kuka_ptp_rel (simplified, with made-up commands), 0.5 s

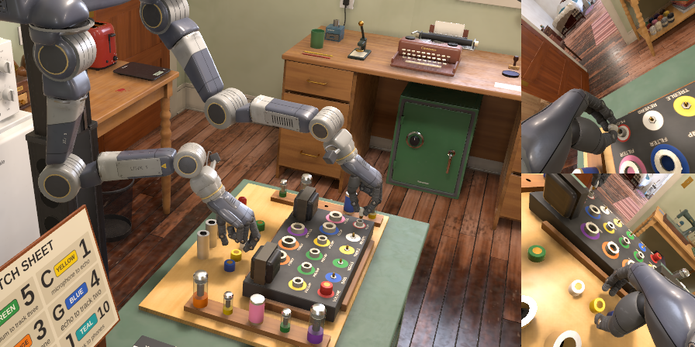R joints -10 -3 -8 101 -7 -63 12, 413 -95 897, -1 0 -100, 99 14 -1, 38, tips 15 20 125, 24 74 125, 6 73 125, -10 40 66, -21 39 60. L joints -9 45 -4 48 -11 -59 23, 659 120 945, 0 0 -100, -99 -14 0, 5, tips 15 -37 124, 23 -59 125, 6 -55 125, -10 -42 56, -22 -42 51. Torso joints 710. Base. Camera 894 -1287 1754, -30 83 -46, 93 37 6

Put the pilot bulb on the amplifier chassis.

R: GRIP(38.2)
L: PTP_REL {A1 -0.05, A2 -0.72, A3 -0.09, A4 -1.70, A5 -0.35, A6 2.35, A7 0.71}
L: GRIP(0.0)
